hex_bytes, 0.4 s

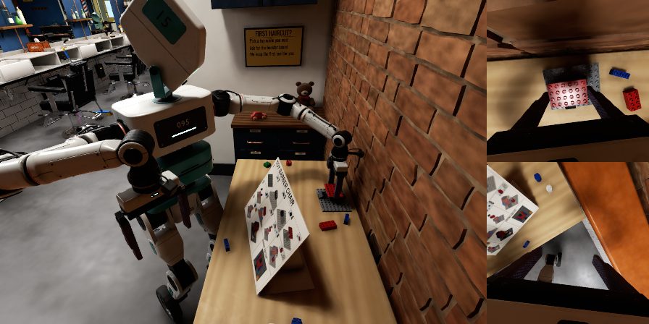R -226 501 458, 0 100 0, -72 0 -69, 128. L 385 763 958, 0 100 0, -5 0 -100, 95. Base. Camera 819, -2 53 85, 100 5 0

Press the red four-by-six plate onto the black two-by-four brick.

8008008008008008000007FF80C8A580080080056B800800800
